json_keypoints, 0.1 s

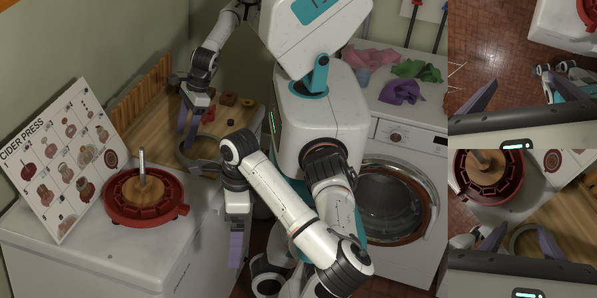R 378 -208 123, 21 16 -96, 32 -94 -9, 74. L 270 340 259, 0 0 -100, 0 -100 0, 128. Base. Camera 377 1271 1243, -6 -78 -62, -100 5 5
{"right": {"points": [352.1, -227.3, 238.4, 362.8, -163.4, 127.0, 393.0, -252.1, 118.7]}, "left": {"points": [269.8, 339.9, 378.6, 270.0, 265.6, 258.8, 269.8, 413.6, 258.4]}, "base": [0.0, 0.0, 0.000]}

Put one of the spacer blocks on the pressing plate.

{"right": {"points": [334.3, -273.8, 237.1, 345.3, -212.3, 124.4, 364.7, -303.9, 115.6]}, "left": {"points": [269.8, 339.8, 378.8, 270.0, 265.7, 258.9, 269.8, 413.7, 258.8]}}
